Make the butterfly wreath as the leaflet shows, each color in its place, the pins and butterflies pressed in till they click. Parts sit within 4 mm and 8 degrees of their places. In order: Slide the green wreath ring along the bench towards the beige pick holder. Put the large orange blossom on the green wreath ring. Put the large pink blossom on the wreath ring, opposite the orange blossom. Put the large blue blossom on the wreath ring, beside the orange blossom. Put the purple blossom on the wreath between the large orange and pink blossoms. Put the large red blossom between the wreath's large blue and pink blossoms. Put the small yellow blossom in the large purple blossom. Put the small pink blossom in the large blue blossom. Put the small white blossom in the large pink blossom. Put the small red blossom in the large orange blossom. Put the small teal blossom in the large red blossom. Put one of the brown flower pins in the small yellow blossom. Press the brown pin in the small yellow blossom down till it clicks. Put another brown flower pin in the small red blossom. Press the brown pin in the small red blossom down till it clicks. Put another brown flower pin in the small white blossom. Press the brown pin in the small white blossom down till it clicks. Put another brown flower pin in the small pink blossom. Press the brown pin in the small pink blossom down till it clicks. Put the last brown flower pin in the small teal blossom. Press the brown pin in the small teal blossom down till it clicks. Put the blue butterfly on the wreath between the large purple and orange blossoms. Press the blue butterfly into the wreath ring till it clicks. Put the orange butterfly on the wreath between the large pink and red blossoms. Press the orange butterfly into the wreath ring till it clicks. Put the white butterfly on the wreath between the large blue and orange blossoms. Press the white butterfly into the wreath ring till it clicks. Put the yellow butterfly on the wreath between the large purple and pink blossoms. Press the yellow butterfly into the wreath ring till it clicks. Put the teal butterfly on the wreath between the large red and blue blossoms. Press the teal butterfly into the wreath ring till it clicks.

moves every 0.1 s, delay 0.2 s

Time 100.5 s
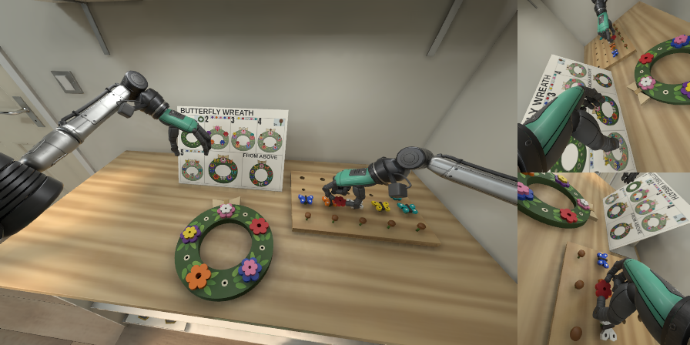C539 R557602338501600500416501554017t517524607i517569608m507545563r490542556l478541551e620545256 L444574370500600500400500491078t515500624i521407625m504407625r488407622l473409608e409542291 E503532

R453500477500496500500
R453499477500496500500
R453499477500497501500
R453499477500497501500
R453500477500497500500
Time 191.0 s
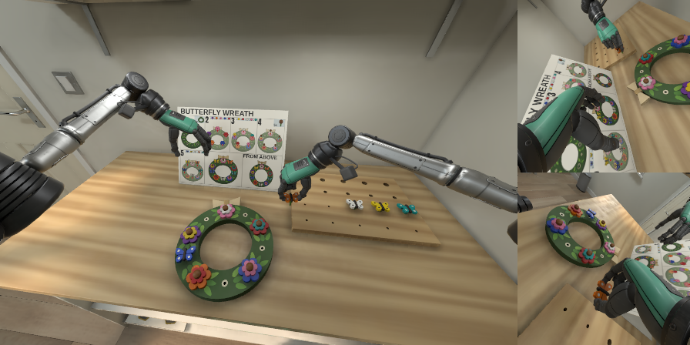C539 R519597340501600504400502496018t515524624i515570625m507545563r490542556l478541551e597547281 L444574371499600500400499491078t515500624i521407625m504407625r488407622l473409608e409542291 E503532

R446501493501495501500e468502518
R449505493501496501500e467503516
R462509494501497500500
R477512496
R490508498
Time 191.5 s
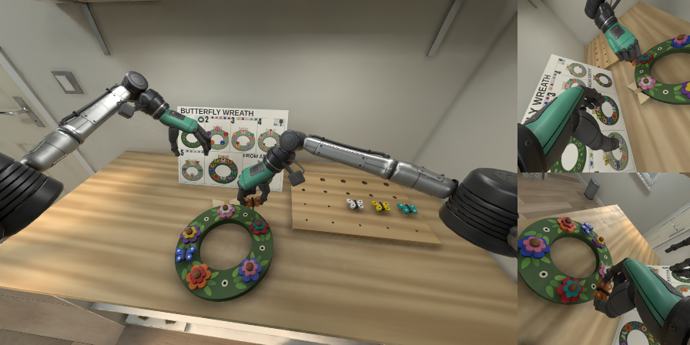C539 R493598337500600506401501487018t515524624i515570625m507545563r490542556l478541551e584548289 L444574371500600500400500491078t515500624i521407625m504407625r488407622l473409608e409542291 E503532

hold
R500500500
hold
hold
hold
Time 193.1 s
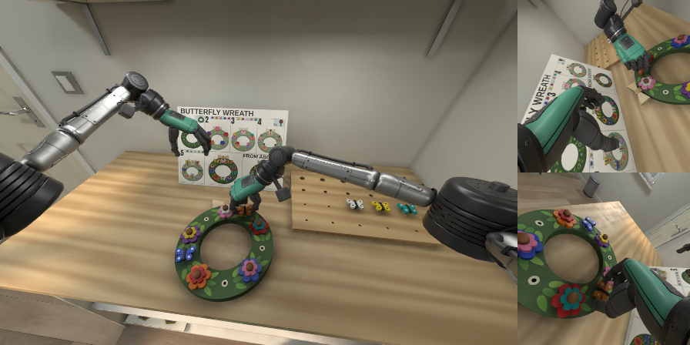C539 R489607337499600508401500488020t515523624i515572625m507545563r490542556l478541551e579552290 L444574371500600500400500491078t515500624i521407625m504407625r488407622l473409608e409542291 E503532

Rt500498500
Rt500498500m500500501r500500501l500500501
Rm500499505r500500503
Ri500501500m500498507r500499503l501498505
Rm500498508r500498507l500499504
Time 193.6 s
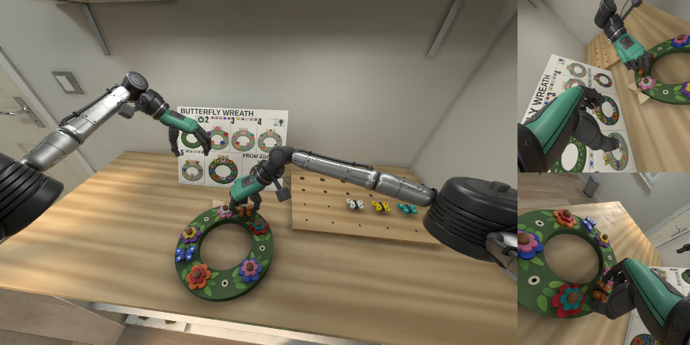C539 R489607337499600508401500488024t515520624i515574625m507544564r490542557l478542552e579552290 L444574371500600500400500491078t515500624i521407625m504407625r488407622l473409608e409542291 E503532

Rm500500506
Rm500501504r500500504l500500502
R500499499r500500502
R500493499r500500502l500500502
R500488500t500502500i500497500m500500501l501499503
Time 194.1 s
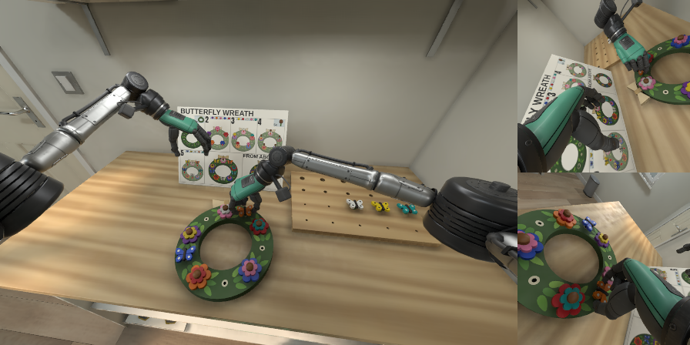C539 R489607337499600508401500488024t515520624i515575625m507544573r490541564l478540557e580552290 L444574371500600500400500491078t515500624i521407625m504407625r488407622l473409608e409542291 E503532

R500490501498500500500t500508500i500492500
R499496502497500499500t500504500i500496500
R499499502497499499500t502517496i502484496m500500498r500500498l500500499
R500499502497499499500t500502500i500497500m499500500r500500501l499500500
R500499502497500500500t500502501i500497501r500500501l500500501
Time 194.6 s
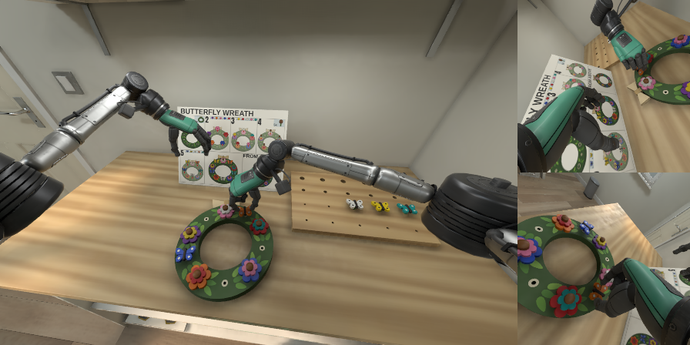C539 R489603337500600504401501488013t515527624i516567625m507543574r490540566l479539559e578551290 L444574371500600500400500491078t515500624i521407625m504407625r488407622l473409608e409542291 E503532

R499500502497500500500t499495501i499504501m500500501r500500501l500500501
R499504501t501516496i502484495m500500499r500500498l501500498
R500509500t500501500i499499500m500500501r499500500l500500499
R500512500t501508498i501492498m500500499r500500499
R500514499t499492503i498509503m500500501r500500501l500500501
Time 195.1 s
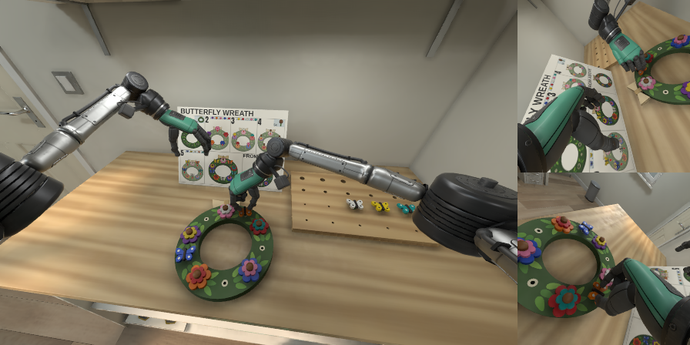C539 R488605338500600500401501487000t516537622i517556623m506543573r490540565l479539559e576552291 L444574371500600500400500491078t515500624i521407625m504407625r488407622l473409608e409542291 E503532

R500516499t499491503i498510503e499503500
R501517499499500499500t499490503i498512503
R501512500t499489503i498513503
R501506500t499487503i497515503
R501499500t499486503i497516503
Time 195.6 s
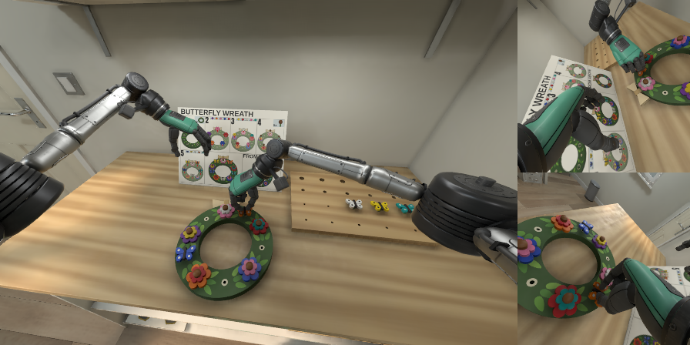C539 R488605339500600501401501487000t515536622i516557623m506543574r490540566l479539559e575551292 L444574371499600500400500491078t515500624i521407625m504407625r488407622l473409608e409542292 E503532

R502493500t500486503i498515503
R501493499t500494501i499509501
Rt500504500i500496500
Rt500507499i501492499
Ri501492499
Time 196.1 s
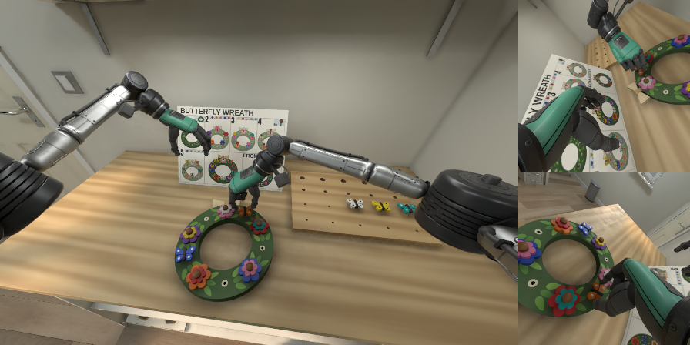C539 R489602338501600500401501487020t515523626i514573627m506543574r490540566l479539559e576550291 L444574371500600500400500491078t515500624i521407625m504407625r488407622l473409608e409542291 E503532

R501499500t500501499i500498499
R507493501t500493499i500506499
R517488501500501500500t500488500i500512500
R533489502500502500500t500489500
R547492502500503500500e534495486
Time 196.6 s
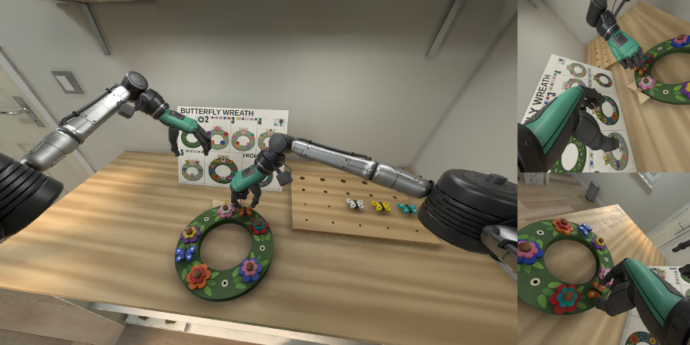C539 R492600338501600500401501488020t515522624i515571625m506543574r490540566l479539559e579549290 L444574371500600500400500491078t515500624i521407625m504407625r488407622l473409608e409542291 E503532

R554496503500504500500e537495483
R554499503500504500500e535497481
R554501503499505500500e532500479
R554500504500505500500e529499478
R554500503500505500500e527498478
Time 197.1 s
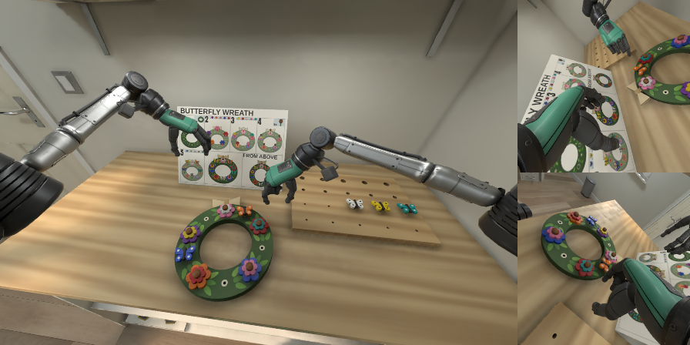C539 R520598339501600500400501496029t515516625i515578626m506543574r490540566l479539559e598547281 L444574370500600500400500491078t515500624i521407625m504407625r488407622l473409608e409542291 E503532

R555500502500506500500e524498479
R555500503499506500500e521498479
R554500504500505500500e518496481
R554501503500505499500
R554501503500504499500
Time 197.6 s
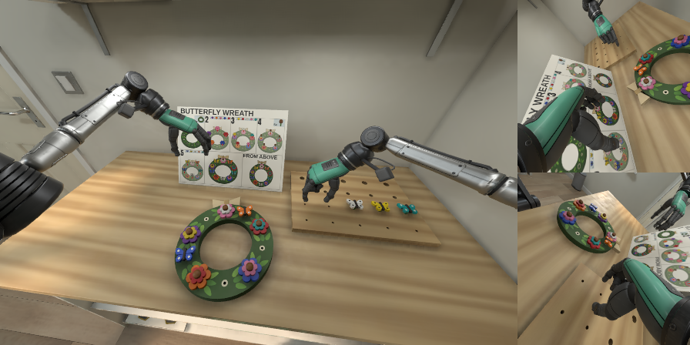C539 R550598341500600501400500506030t515516625i515578626m506543574r490540566l479539559e611546269 L444574371500600500400500491078t515500624i521407625m504407625r488407622l473409608e409542291 E503532

R553502503500503500500
R550505503500503500500
R538509502
R523512501
R510508501
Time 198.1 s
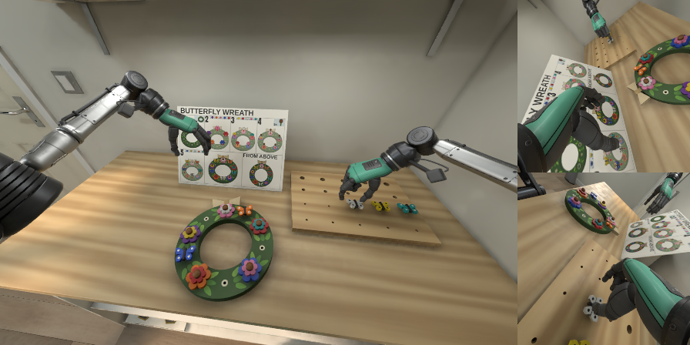C539 R576600343500600501401500512030t515516625i515578626m506543574r490540566l479539559e616547262 L444574370500600500400500491078t515500624i521407625m504407625r488407622l473409608e409542291 E503532

R502503500
hold
hold
hold
R500507501499500500500
R499513501t500504500i500496500e497501504
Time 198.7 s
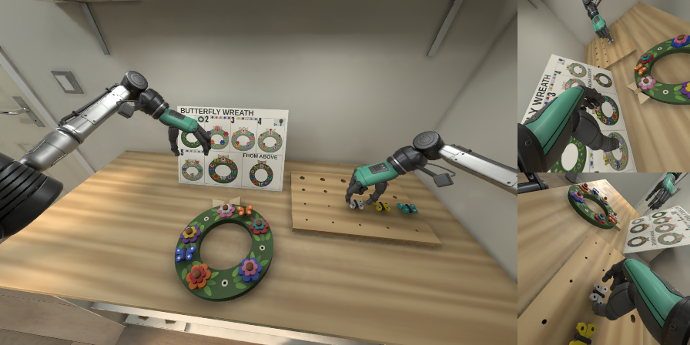C539 R579602343500600501401500512030t515516625i515578626m506543574r490540566l479539559e616547262 L444574370500600500400500491078t515500624i521407625m504407625r488407622l473409608e409542291 E503532

R499512500499500499500t500506500i500494500
R500506500i500494500
R500504500500500500500t500505500i500494500
Rt500505500i500494500
Rt500500499i500498500
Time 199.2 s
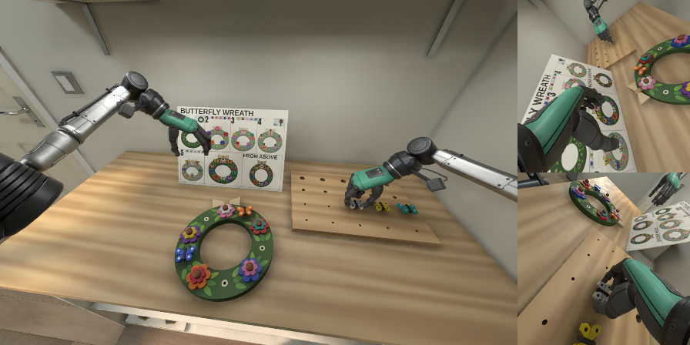C539 R579607343501600499401501512022t515521625i515572626m506543574r490540566l479539559e615548263 L444574371500600500400500491078t515500624i521407625m504407625r488407622l473409608e409542291 E503532

Rt501506499i501493498m500500499r500500499
Rt501512497i501487496m500500497r500500497l501500497
Rt502517496i502484495
Rm500500497r500500497
Rm500500497r500500497l501500497
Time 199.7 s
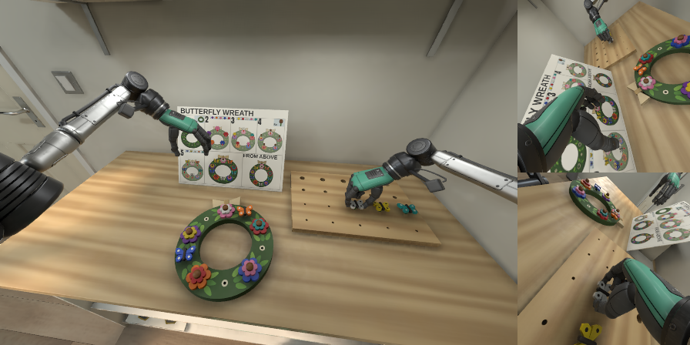C539 R579608343501600499401501512019t515522624i515569625m506543573r490540565l479539559e615548263 L444574370500600500400500491078t515500624i521407625m504407625r488407622l473409608e409542291 E503532

Rt501516497m500500497
Rm500500497r500500497
R500499500m500500497r500500497l500500498
R500496500
R500492500m500500497r500501498l500501498
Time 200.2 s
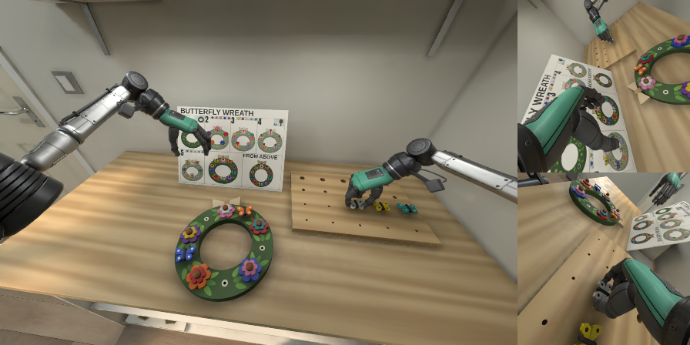C539 R579608343501600499401501512018t515523624i515569625m506543568r490540560l479539554e615548263 L444574371500600500400500491078t515500624i521407625m504407625r488407622l473409608e409542291 E503532

R500487499
R499482499
R493476496500499500500m500501498r499501499l500501499
R484473491
R471478483500498500500
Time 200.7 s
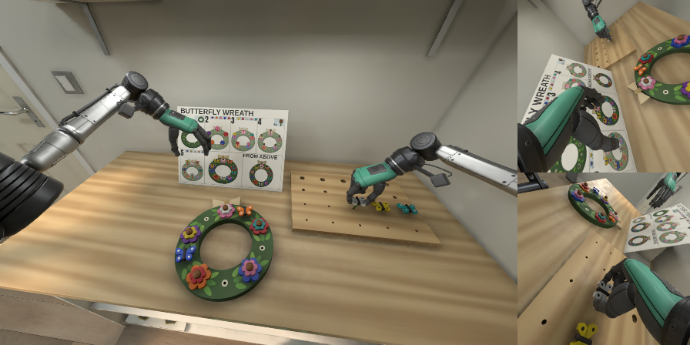C539 R578601343501600499401501512018t515523624i515569625m506543564r491541558l479540552e616546262 L444574371500600500400500491078t515500624i521407625m504407625r488407622l473409608e409542291 E503532

R459486476501497500500m500501499r500501499l500501499
R453494473501497500500e505496492
R452498473500497500500e503497495
R452499473500496501500t501516496r500502499e500499500
R451500472501496501500
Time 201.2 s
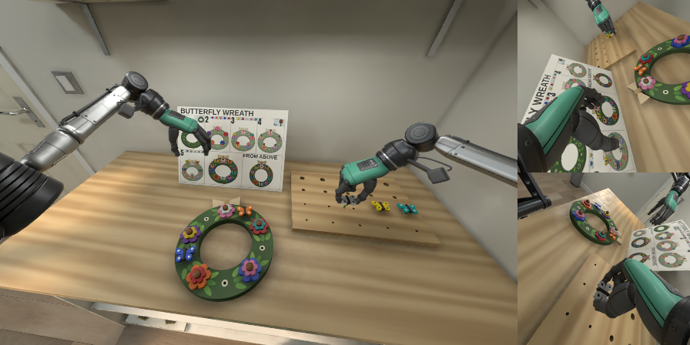C539 R559593332502600501400502507019t515523624i515569625m506545562r490542556l478542551e618544259 L444574371500600500400500491078t515500624i521407625m504407625r488407622l473409608e409542291 E503532

R451499473501496501500
R452500473501496500500
R452500473501495500500
R452500472501495501500e489501516
R452500472501496501500
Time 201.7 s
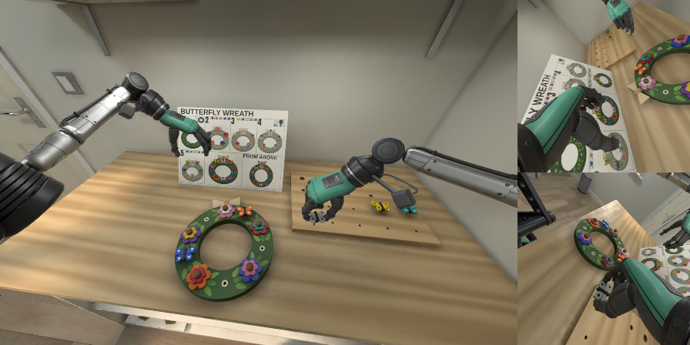C539 R532593317501600503400501499019t515523624i515569625m506545562r490543556l478542551e615545263 L444575371500600500400500491078t515500624i521407625m504407625r488407622l473409608e409542291 E503532

R452499473501496501500
R452499473501496501500
R452499473501496500500
R452499473501497500500e472499527
R452501473501497501500
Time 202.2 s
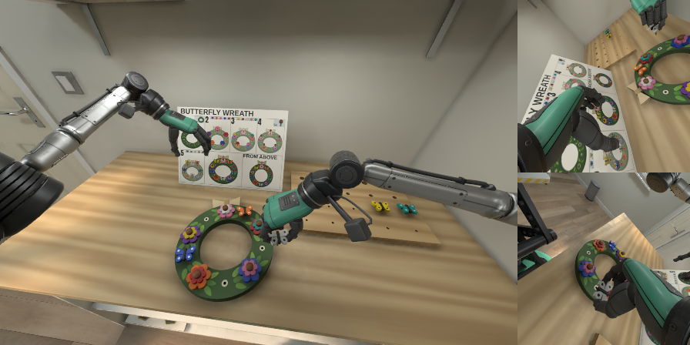C539 R506593302501600505400501491019t515523624i515569625m506545562r490543556l478542551e605547275 L444574371499600500400500491078t515500624i521407625m504407625r488407622l473409608e409542291 E503532

R454507474501497501500
R458513475
R472518483
R486520492
R496513498
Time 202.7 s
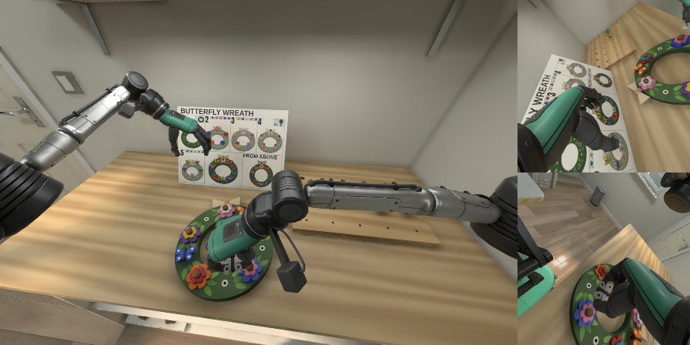C539 R482597288500600506401501486019t515523624i515569625m506545562r490543556l478542551e588550286 L444574371500600500400500491078t515500624i521407625m504407625r488407622l473409608e409542291 E503532

R500504499
hold
hold
hold
R499503501499500500500
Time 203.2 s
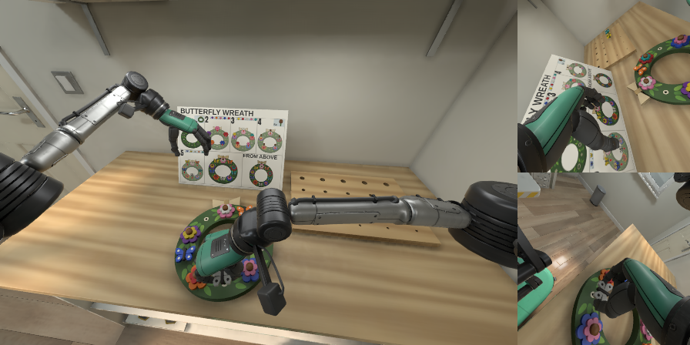C539 R479602287500600506401501487019t515523624i515569625m506545562r490543556l478542551e587551287 L444574371500600500400500491078t515500624i521407625m504407625r488407622l473409608e409542291 E503532

R499507501499500499500
R499508500499500499500
R500508500
R500509500
R500510500t500512498i501489498
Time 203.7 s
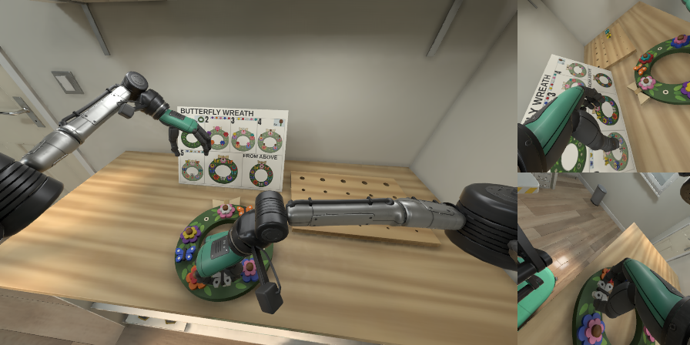C539 R479605288501600504401501487019t515523624i515569625m506545562r490543556l478542551e586553287 L444574371500600500400500491078t515500624i521407625m504407625r488407622l473409608e409542291 E503532

R500506500t500504499i500496499
Rt500499500i500501500
Rt500499500i500501500
Rt500498500i500502500
Rt500498500i500502500
Rt500498500i500502500
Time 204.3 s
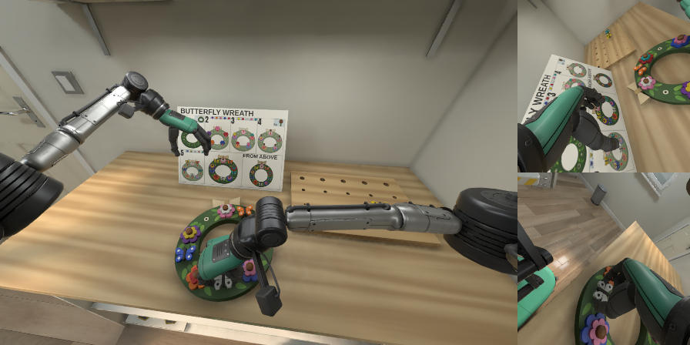C539 R479608288501600504401501487022t515521624i515571625m506545562r490543556l478542551e586554286 L444574371500600500400500491078t515500624i521407625m504407625r488407622l473409608e409542291 E503532

Rt500498500
Ri500501500m500499504r500499502l500499501
Ri500501500m500499506r500498506l501498505
Ri500501500r500498504l500499504
Ri500501500m500500506r500497504l501498504
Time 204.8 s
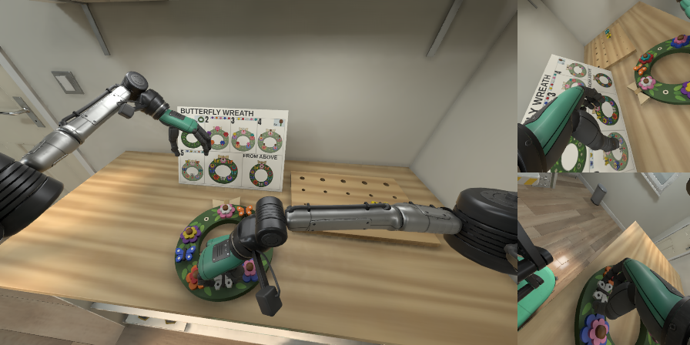C539 R479608288501600504401501487025t515519624i515573625m506544564r490543557l478541551e586554286 L444574371500600500400500491078t515500624i521407625m504407625r488407622l473409608e409542291 E503532

Rm500500506r500498504l500499504
R500498499
R500491499m500500503
R500485500t500503500i500498500r500501503l500500502e501490502
R500489501499500500500t500509500i500492500
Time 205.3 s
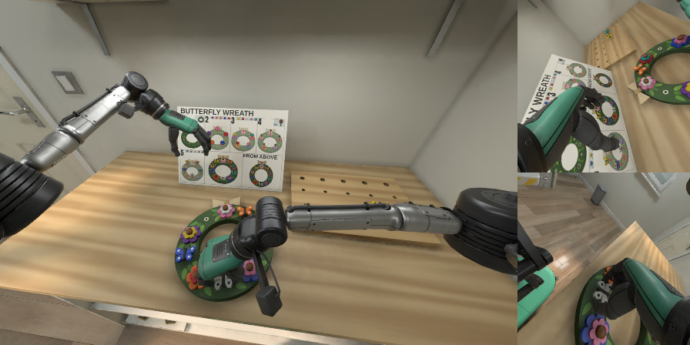C539 R479607287501600504401501487026t515518624i515574625m506544573r490539564l478539558e586554286 L444574371500600500400500491078t515500624i521407625m504407625r488407622l473409608e409542291 E503532

R500496501498500500500t500504500i500496500r500501501
R500499502498499500500t501517496i502483496m500500498r500500498l501500499
R500499502498499500500t500502500i500498500m500500501r499500500l501500500
R500499501498499501500t500502501i500498501m500500501r500500501
R500500501t500496501i499504501r500500501
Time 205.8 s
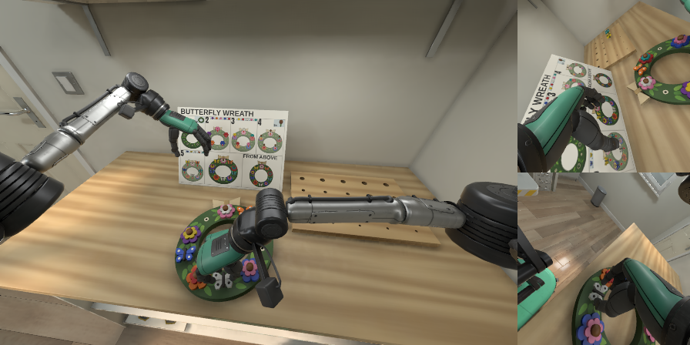C539 R479604288501600502401501486008t515530623i516563624m506544573r490540565l479539559e586552287 L444575371500600500400500491078t515500624i521407625m504407625r488407622l473409608e409542291 E503532

R501505501499500500500t501516495i502484495m500500498r500500499l500500499
R500509500t500501500i499499500m499500500r499500500l500501500
R500512500t501511497i501490497m500500499r500500499l500500499
R499515500m500500497r500500497l500500498
R500517500t501511497i501493498
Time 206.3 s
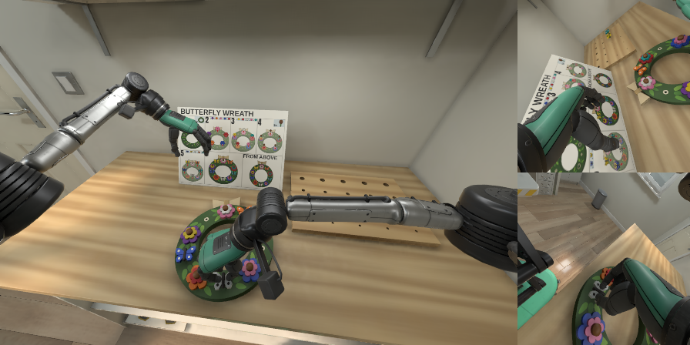C539 R479605289500600500401500485003t515532623i516558623m506544573r490540565l479539559e586553287 L444574371499600500400500491078t515500624i521407625m504407625r488407622l473409608e409542291 E503532

R499517500t501511498i501496499m500500497r500500497l501500497
R498512500t501511498i501495499m500500497r500500497
R499505500t501512497m500500497l501501498
R499499500t501508498i499500500m500500497r500500497l501501498
R499493499t500504499i499503501m500500497l500500498
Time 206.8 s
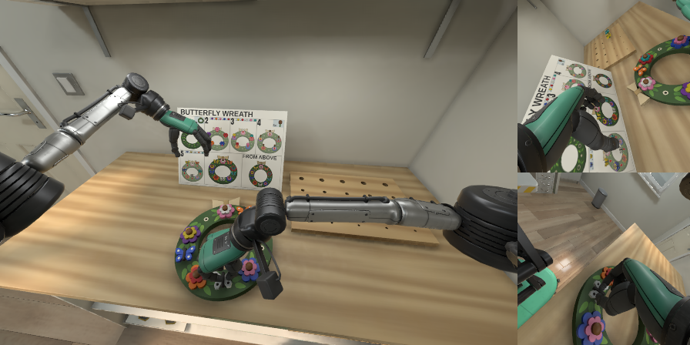C539 R479605289501600501401501485000t516534623i517553622m506544569r490540561l479539556e585553287 L443575371499600500400499491078t515500624i521407625m504407625r488407622l473409608e409542292 E503532

R499492499t500501500i499506502m500500497r500501497l500500498
Rt499490503i498511503m500500506r500500504l500499504
Rl500499505
Rm500500507
R501499501t500496500i500503500m500500503r500500502l500500503
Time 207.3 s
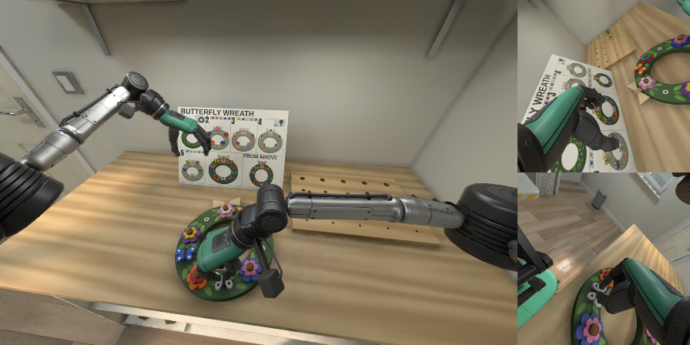C539 R479603289500600500401500485004t515533623i516561625m506544569r490540561l479539555e586553287 L444574371500600500400500491078t515500624i521407625m504407625r488407622l473409608e409542291 E503532

R505494502t500492500i500508500m500500502r500500502
R513488505t500487500i500513500r500500502
R527488512500501500500r500500502
R540492517500502500500e533491482
R547497519500502500500t500497500e536492477
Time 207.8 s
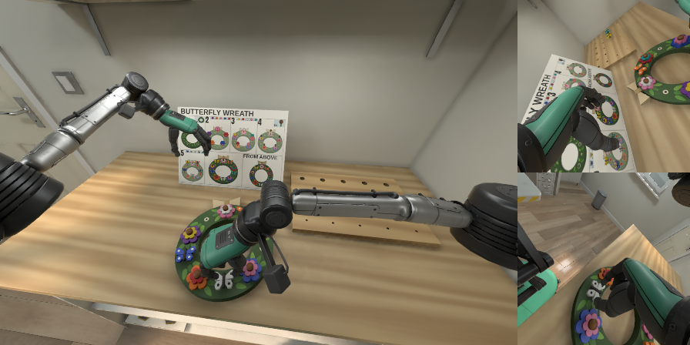C539 R484600290500600500401500486023t515521624i515574625m507544574r490540565l479539560e592551284 L444574371500600500400500491078t515500624i521407625m504407625r488407622l473409608e409542291 E503532

R548499521500503500500e533494474
R547500521500503499500
R547500520500503499500
R547500520500504500500
R547501521499504500500
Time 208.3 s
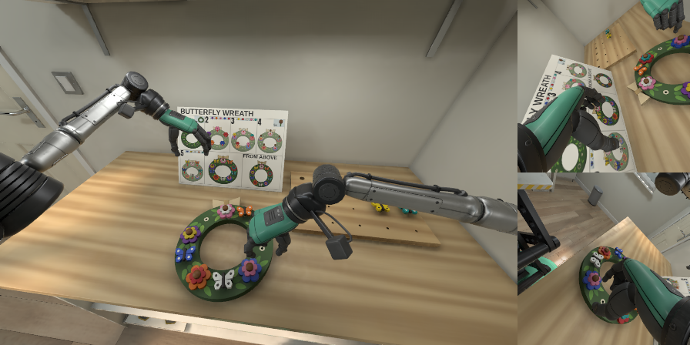C539 R506598300500600501400500490029t515516624i515577625m507544574r490540566l479539560e607548273 L444574371500600500400500491078t515500624i521407625m504407625r488407622l473409608e409542291 E503532

R547500521500504499500
R547500520500504499500
R547500520500504499500e512493482
R547500520500504499500e510493484
R547500521500504500500e507495487
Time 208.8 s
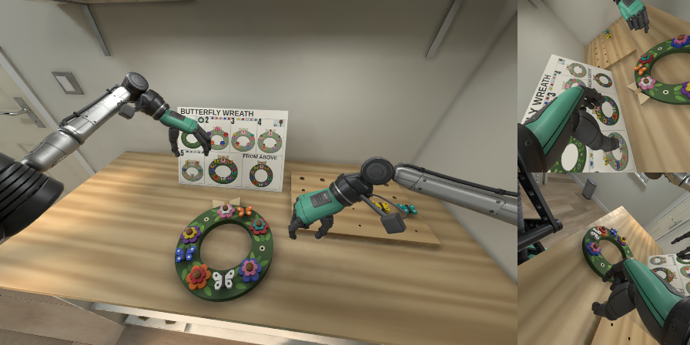C539 R534598313500600500400500498029t515516624i515577625m507544574r490540566l479539560e619545257 L444574371500600500400500491078t515500624i521407625m504407625r488407622l473409608e409542291 E503532

R547500521500504500500
R547500521500504499500
R547500520500503499500
R547500520500503500500
R547500521500503500500
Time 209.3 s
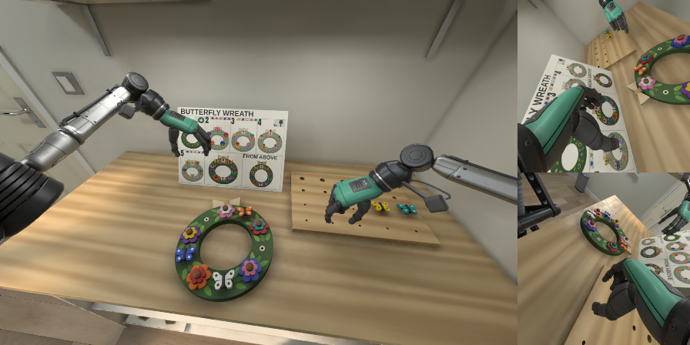C539 R558598323500600500400500505029t515516624i515577625m507544574r490540566l479539560e621544252 L444575371500600500400500491078t515500624i521407625m504407625r488407622l473409608e409542291 E503532

R547501520500503499500
R547501520500503499500
R546502520e494499513
R543505519500501499500e492499516
R531509514
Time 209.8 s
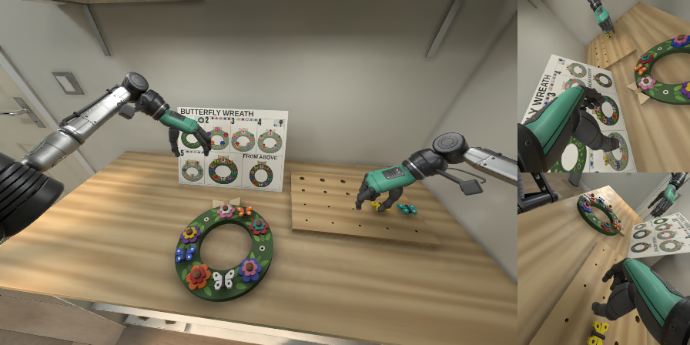C539 R587599335500600500401500511029t515516624i515577625m507544574r490540566l479539560e620545255 L444575371500600500400500491078t515500624i521407625m504407625r488407622l473409608e409542291 E503532

R518512508
R508508504
R503503501
hold
hold
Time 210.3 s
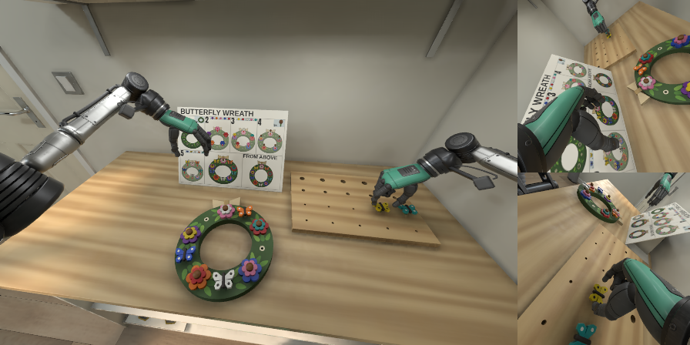C539 R599603341501600500401501512029t515516624i515577625m507544574r490540566l479539560e617546260 L444575371500600500400500491078t515500624i521407625m504407625r488407622l473409608e409542291 E503532

hold
R500507500
R500513501t500504500i500498500
R500512501t500506500i500495500
R500507500
Rt500504500i500496500
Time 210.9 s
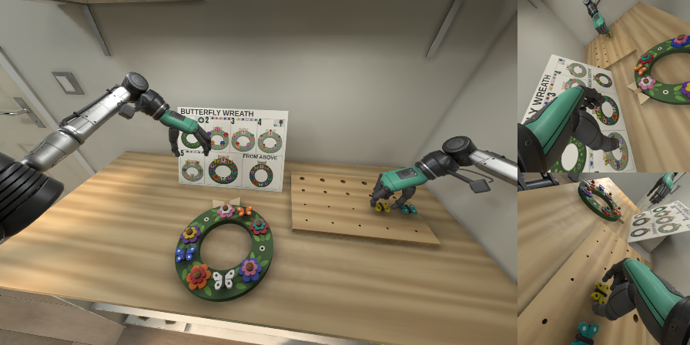C539 R599606341501600500401501512029t515517624i515577625m507544574r490540566l479539560e617547260 L444575371500600500400500491078t515500624i521407625m504407625r488407622l473409608e409542291 E503532

Rt500504500i500496500
Ri500496500
Rt500501500i500499500
Rt500506499i500494499m500500499r500500499l500500499
Rt501512497i502488497m500500497r500500497l501500497
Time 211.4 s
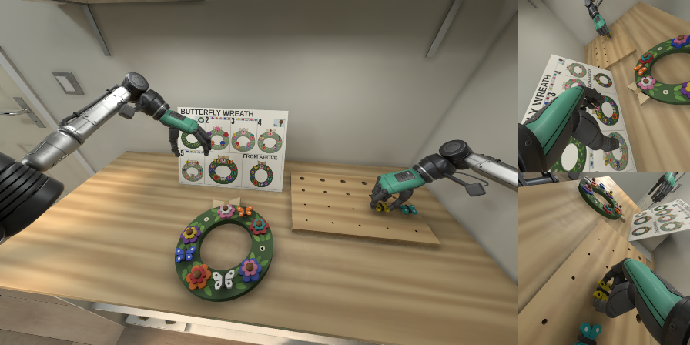C539 R599608341501600500401501512020t515522625i515572625m507544574r490540566l479539560e617548261 L444575371500600500400500491078t515500624i521407625m504407625r488407622l473409608e409542291 E503532

Rt501515496i502485496
Rm500500497r500500497
Rt501515497i501485497m500500497r500500497l501500497
Rm500500497
Rm500500497r500500497
R500497500t501515496m500500497r500500497l500500498
